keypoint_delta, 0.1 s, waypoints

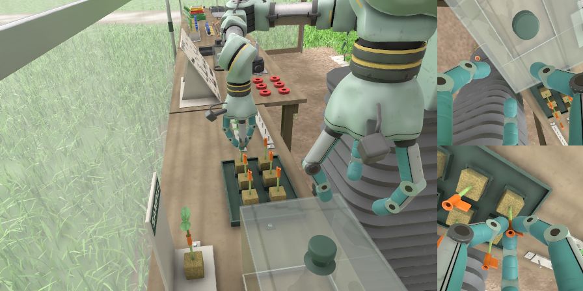R 32 426 675, 0 100 0, -8 0 100, 5, tips 0 -11 146, 10 6 147, -9 5 147. L 153 250 274, 0 100 0, -100 0 -9, 54, tips 0 35 147, 30 -18 147, -31 -17 147. Base. Camera 539, -4 54 84, 100 7 0

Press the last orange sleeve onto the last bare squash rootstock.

R500496500499500505500500495t500503498i495497497m506497497 L500500500496500499505500499t500500500i500500500m499499499 B500500500
